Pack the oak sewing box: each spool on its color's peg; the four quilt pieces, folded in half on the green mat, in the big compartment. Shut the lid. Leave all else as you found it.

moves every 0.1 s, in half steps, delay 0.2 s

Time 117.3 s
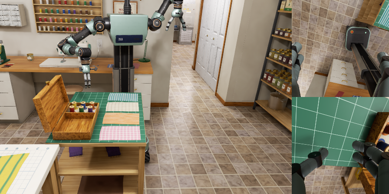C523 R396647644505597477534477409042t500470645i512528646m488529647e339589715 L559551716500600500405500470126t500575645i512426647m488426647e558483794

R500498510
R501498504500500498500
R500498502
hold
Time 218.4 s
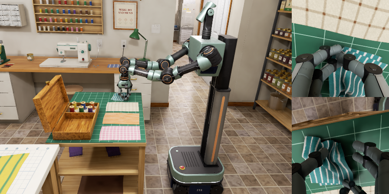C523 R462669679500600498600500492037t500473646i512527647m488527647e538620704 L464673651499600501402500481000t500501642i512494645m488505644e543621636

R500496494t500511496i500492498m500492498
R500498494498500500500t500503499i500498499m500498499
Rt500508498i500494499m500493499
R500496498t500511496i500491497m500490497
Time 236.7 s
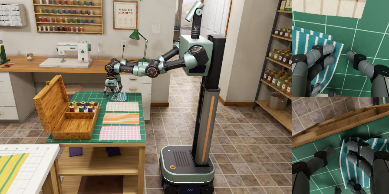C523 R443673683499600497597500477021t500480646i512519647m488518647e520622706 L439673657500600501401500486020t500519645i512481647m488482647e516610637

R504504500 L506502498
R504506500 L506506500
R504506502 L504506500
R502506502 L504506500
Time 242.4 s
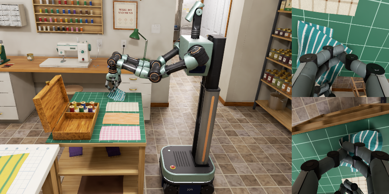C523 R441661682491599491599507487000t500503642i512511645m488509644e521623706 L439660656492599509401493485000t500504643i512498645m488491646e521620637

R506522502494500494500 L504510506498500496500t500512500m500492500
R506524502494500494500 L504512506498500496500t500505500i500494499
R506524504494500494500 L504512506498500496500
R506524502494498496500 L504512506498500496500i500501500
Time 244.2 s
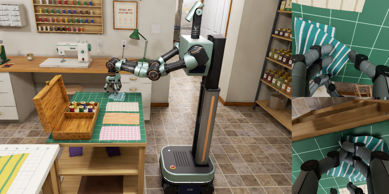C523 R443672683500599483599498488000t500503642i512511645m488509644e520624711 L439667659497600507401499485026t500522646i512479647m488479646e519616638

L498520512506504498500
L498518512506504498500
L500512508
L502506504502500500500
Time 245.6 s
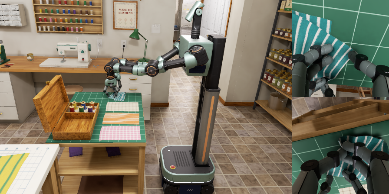C523 R443672683500599483599498488000t500503642i512511645m488509644e520624711 L438673662500599512401501488026t500522646i512479647m488479646e516608636

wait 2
L506500498
L506504500
L506506500
L504506500
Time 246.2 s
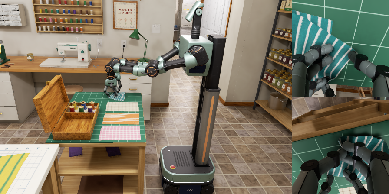C523 R443672683500599483599498488000t500503642i512511645m488509644e520624711 L438673662500599512401501488026t500522646i512479647m488479646e516609637

hold
L504506498
hold
L504508500
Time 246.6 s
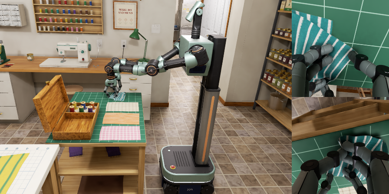C523 R443672683500599483599498488000t500503642i512511645m488509644e520624711 L438674663500599512401501488026t500522646i512479646m488479646e515608636

hold
L506506498
hold
hold
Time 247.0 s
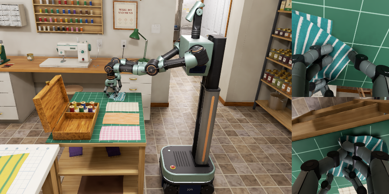C523 R443672683500599483599498488000t500503642i512511645m488509644e520624711 L438674663500599512401501488026t500522645i512479646m488479646e515607636

L504506500
hold
hold
Lt500496500i500503501m500504500
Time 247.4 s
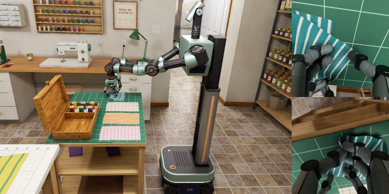C523 R443672683500599483599498488000t500503642i512511645m488509644e520624711 L438674663500599512401501488026t500522645i512479646m488479646e515608636

Lt500495500i500504501
Lt500495500m500504500
Lt500495500i500505500m500505500
Lt500495500i500505500
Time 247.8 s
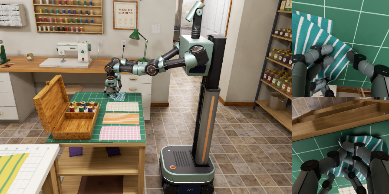C523 R443672683500599483599498488000t500503642i512511645m488509644e520624711 L438674663500599512401502488020t500518645i512480646m488482646e515607636

Lt500495500i500505500m500505500
Lt500495500i500505500m500505500
Lt500495500i500505500m500505500
Lt500495500i500501500m500505500
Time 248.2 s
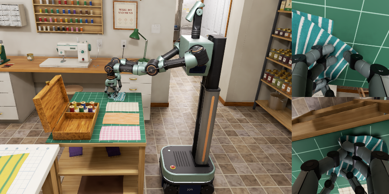C523 R443672683500599483599498488000t500503642i512511645m488509644e520624711 L438674663500599512401502488012t500513645i512481647m488487646e515607636

Lt500495500m500505500
Lt500495500m500505500
Lt500495500i500500501m500505500
Lt500495500m500505500
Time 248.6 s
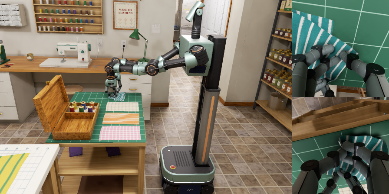C523 R443672683500599483599498488000t500503642i512511645m488509644e520624711 L438674663500599512401502488003t500507646i512481646m488493647e515607636

Lm500506500
Lt500492496i500507498m500507497
Lt500484491i500514496m500514493
Lt500478486i500519493m500518489
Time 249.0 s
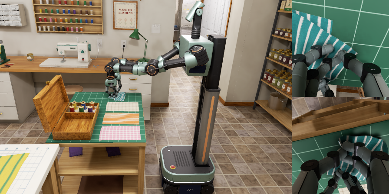C523 R443672683500599483599498488000t500503642i512511645m488509644e520624711 L438674663500599512401501488000t500504646i512480647m488496648e515607636

Lt500480488m500518490
Lt500486491i500509497m500515492
R502498500498500500500 L504496498t500500498i500501500m500504497
R502498500494500500500 L504490496t500516502i500491503m500488500
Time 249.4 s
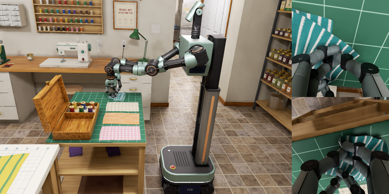C523 R443672683500599483599498488000t500503642i512511645m488509644e520624711 L438674663500599512401502488000t500497643i512491643m488497646e515608636

R502498502490500500500 L504480498t500521502i500487503m500486500
R504498502488500500500 L508474494498500500500m500484501
R504498502486500499500 L513474486494500500500t500515502m500487501
R504498502484500501500 L513478480490502500500t500509501
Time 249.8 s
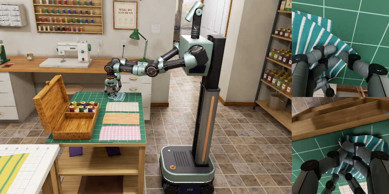C523 R442672683500598478599497488000t500503642i512511645m488509644e520625712 L438672662500599512401501488011t500512644i512482646m488487646e516609637

R502498502484500501500 L511484476488502500500m500496500
R502498502486500499500 L511488478490500500500i500499500
R502498502490500500500 L511492484494500502500
L508496490496500502500
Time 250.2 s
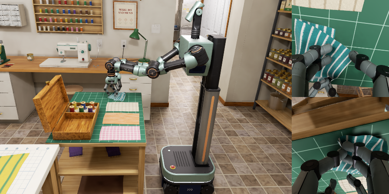C523 R442672683500595467599496488000t500503642i512511645m488509644e521627715 L440668658500600505401501489029t500524646i512478647m488477647e517612637

hold
L504496498
hold
hold
hold
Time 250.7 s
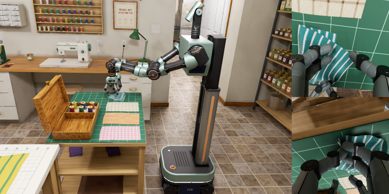C523 R442672683500593464599495488000t500503642i512511645m488509644e521628717 L440668656500600502401500488030t500524646i512477647m488477647e519615638

hold
L502498498
hold
L502498498
L502498500
hold
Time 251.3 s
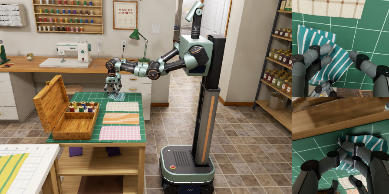C523 R442672683500593464599495488000t500503642i512511645m488509644e521628717 L440668656500600502401500488030t500524646i512477647m488477647e519615638

R504498498
R506498496 B501499500
R508498490 B502496500
R509498484 B503492500
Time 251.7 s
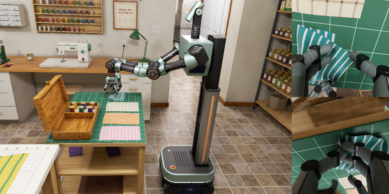C523 R443672683500593464599495488000t500503642i512511645m488509644e521628717 L440668656500600502401500488030t500524646i512477647m488477647e518614638

R511500482 B504489500
R513498482 B505488500
R513498480 B505489500
R511498482 B504491500
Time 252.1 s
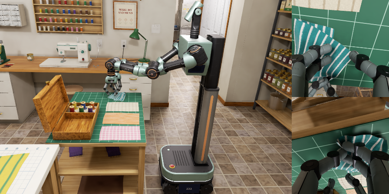C523 R443672683500593465599495488000t500503642i512511645m488509644e521629717 L438668660500600502401500488030t500524646i512477647m488477647e517614640

R511498486 B503493500
R506496492
R504496496
hold
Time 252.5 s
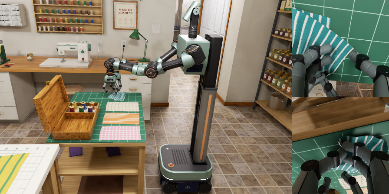C523 R442672684500593464599495488000t500503642i512511645m488509644e520629719 L437668663500600502401500488030t500524646i512477647m488477647e515614644

hold
hold
hold
L504500500
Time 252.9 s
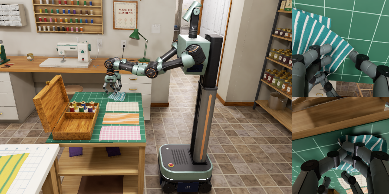C523 R443672683500593464599495488000t500503642i512511645m488509644e520629719 L437668663500600502401500488030t500524646i512477647m488477647e515614644

L504504500
L504510502
L502514504498502500500
L502516504
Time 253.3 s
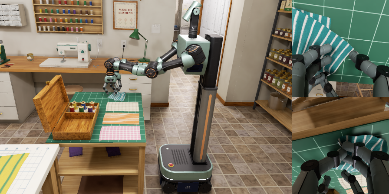C523 R443672683500593464599495488000t500503642i512511645m488509644e520629719 L437669663500600502401500488030t500524646i512477647m488477647e515614644

L502514504498502498500
L502510502
L502504500
hold
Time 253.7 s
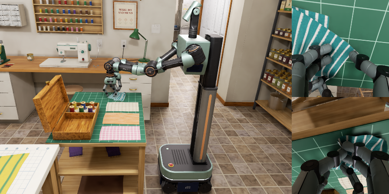C523 R443672683500593464599495488000t500503642i512511645m488509644e520629719 L436672664501600501401501490030t500524646i512477647m488477647e514612644

hold
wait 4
L506498498
hold
hold
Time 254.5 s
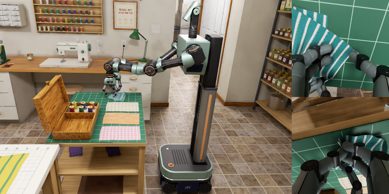C523 R443672683500593464599495488000t500503642i512511645m488509644e520629719 L436673664501600501401501490030t500524646i512477647m488477647e513610644

hold
L506498500
L506502500
L506506500
L506506498
L506506498
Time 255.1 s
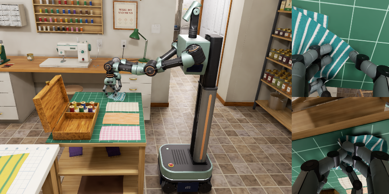C523 R443672683500593464599495488000t500503642i512511645m488509644e520629719 L436674664501600501401501490030t500524646i512477647m488477647e514611644

L504508498
hold
hold
hold
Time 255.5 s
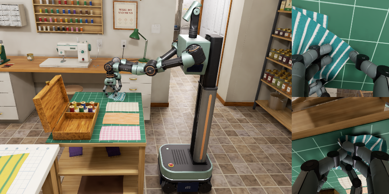C523 R443672683500593464599495488000t500503642i512511645m488509644e520629719 L436674664500600501401501490030t500524645i512477646m488477647e513610644

hold
L506506498
hold
hold
Lt500496500i500504500m500504500
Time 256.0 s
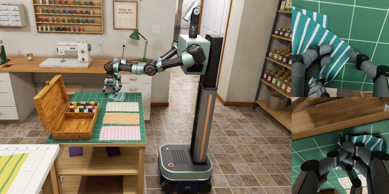C523 R443672683500593464599495488000t500503642i512511645m488509644e520629719 L436674664501600501401501490030t500524645i512477646m488477647e513610644

Lm500505500
Lt500495500i500504500
Lt500494500i500505500m500505500
Li500505500m500506500
Lt500494499i500505500
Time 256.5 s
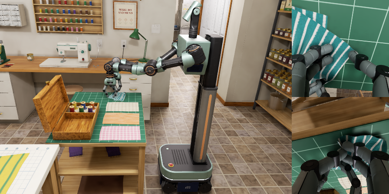C523 R443672683500593464599495488000t500503642i512511645m488509644e520629719 L436674664500600501401500490027t500523646i512479646m488479647e513610644

Lt500493499i500505500m500506499
Lt500493499i500505500m500507499
Lt500494500i500505500
Lt500494500i500505500m500501500
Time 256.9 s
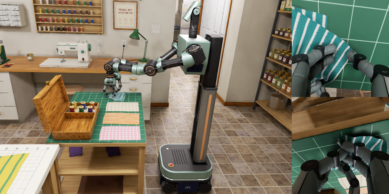C523 R443672683500593464599495488000t500503642i512511645m488509644e520629719 L436674664500600501401500490018t500519646i512485647m488482647e513610644

Lt500494500i500505500
Lt500493499i500506500
Lt500493499i500506500
Lt500492499i500506500
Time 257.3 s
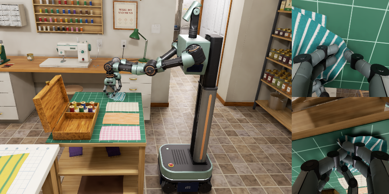C523 R443672683500593464599495488000t500503642i512511645m488509644e520629719 L436674664500600501401500490011t500515646i512489647m488485647e513610644

Li500506499
Lt500493500i500506500
Lt500494500
Lt500493499
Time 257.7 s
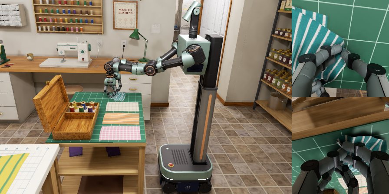C523 R443672683500593464599495488000t500503642i512511645m488509644e520629719 L436674664500600501401500490003t500509646i512495647m488484647e513610644

Lt500493496i500507497m500505498
Lt500486492i500513494m500512496
Lt500481489i500518491m500517494
Lt500482489i500518490m500514494
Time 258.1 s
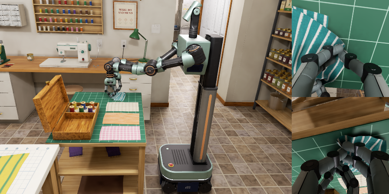C523 R443672683500593464599495488000t500503642i512511645m488509644e520629719 L436674664500600501401501490000t500504646i512497647m488485647e513610644

Li500518491
Lt500485491m500508496
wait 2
R500496500 L502504498
R500494500 L502500496
R498488498500500502500 L502492496502500504500
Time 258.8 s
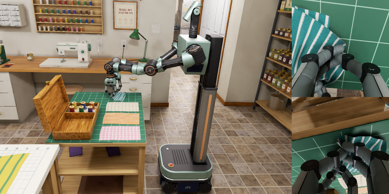C523 R443672683500593464599495488000t500503642i512511645m488509644e520629719 L437674665501600501401501490000t500498643i512498646m488495643e513610644

R498482498500500504500 L502484494
R498476498498500504500 L504474494504498504500
R498474498498500506500 L504468494504498506500m500508497
R496474498 L502470494504498506500
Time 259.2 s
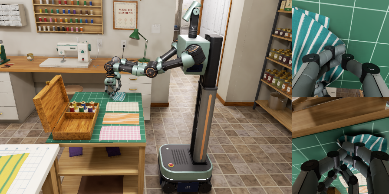C523 R442670683499593464599496488000t500503642i512511645m488509644e520629719 L436673664499600502401500489000t500498643i512500646m488495643e515613644

R494476496500500504500 L502470496504498504500
R494474498500500506500 L500470494504498504500m500509496
R494474498498500506500 L502472494502498504500
R496476498498500504500 L502474494502498504500
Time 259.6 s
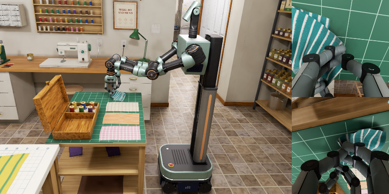C523 R440665682496593463599499488000t500503642i512511645m488509644e519628718 L436667663496600505401496488000t500498643i512501646m488494644e517617644

R496480500500500504500 L502476496502498504500
R498486500 L502482496502498504500
R500490500 L502488498
hold
